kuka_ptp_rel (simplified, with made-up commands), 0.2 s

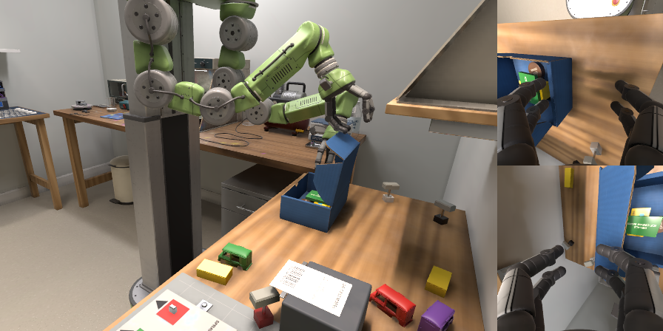R joints -35 0 64 70 117 126 -20, 570 43 1049, 59 2 -81, -81 -3 -59, 46, tips 18 -31 146, 18 31 146, -18 31 146, -18 -31 146. L joints 10 -13 53 71 146 147 32, 475 167 855, 1 -39 -92, -3 92 -39, 100, tips 19 58 146, 18 -58 147, -18 -57 147, -18 58 147. Torso joints 697. Base. Camera 731 -765 1199, -49 80 -34, 85 53 3

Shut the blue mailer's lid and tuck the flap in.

R: PTP_REL {A1 0.13, A2 0.18, A3 -0.03, A4 -0.25, A5 0.18, A6 0.25, A7 -0.08}
R: GRIP(46.2)
L: PTP_REL {A1 -0.01, A2 -0.12, A3 -0.20, A4 0.21, A5 0.19, A6 -0.25, A7 0.16}
L: GRIP(100.3)
